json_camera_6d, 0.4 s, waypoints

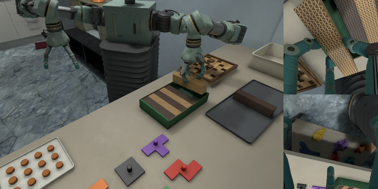R -367 -154 842, 1 79 61, 87 -30 38, 142, tips 0 -82 146, 71 41 146, -71 41 147. L 222 -75 806, 8 83 55, -77 40 -50, 39, tips 0 32 147, 21 -14 145, -21 -15 145. Base. Camera 1364, -1 -79 -61
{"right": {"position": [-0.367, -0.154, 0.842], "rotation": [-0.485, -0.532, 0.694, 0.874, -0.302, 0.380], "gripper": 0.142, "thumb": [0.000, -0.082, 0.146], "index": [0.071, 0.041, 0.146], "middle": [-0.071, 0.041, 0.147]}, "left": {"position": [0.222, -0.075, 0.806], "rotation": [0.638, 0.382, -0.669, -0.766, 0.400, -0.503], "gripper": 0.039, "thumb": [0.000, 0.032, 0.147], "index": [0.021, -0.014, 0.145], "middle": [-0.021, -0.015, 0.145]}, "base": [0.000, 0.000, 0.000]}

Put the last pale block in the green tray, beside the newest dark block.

{"right": {"position": [-0.366, -0.155, 0.842], "rotation": [-0.485, -0.532, 0.694, 0.874, -0.302, 0.380], "gripper": 0.142, "thumb": [0.000, -0.082, 0.147], "index": [0.071, 0.041, 0.146], "middle": [-0.071, 0.041, 0.147]}, "left": {"position": [0.217, -0.060, 0.824], "rotation": [0.642, 0.414, -0.645, -0.765, 0.400, -0.505], "gripper": 0.024, "thumb": [0.000, 0.021, 0.144], "index": [0.015, -0.008, 0.142], "middle": [-0.016, -0.010, 0.143]}, "base": [0.000, 0.000, 0.000]}
